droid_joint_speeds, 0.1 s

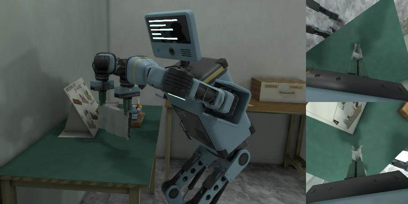R joints 141 34 -90 96 106 -99 -43, 519 -155 987, 0 0 -100, -96 -27 0, 2. L joints 144 20 -90 100 111 -94 6, 459 42 986, -1 0 -100, 96 28 -1, 3. Torso joints 316. Base. Camera 898 1194 1316, -43 -88 -22, -90 43 3

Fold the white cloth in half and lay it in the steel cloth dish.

[0.00, 0.00, 0.00, 0.00, 0.00, 0.00, 0.00, 0.95, 0.00, 0.00, 0.00, 0.00, 0.00, 0.00, 0.00, 0.95, 0.000, 0.000, 0.000, 0.00]
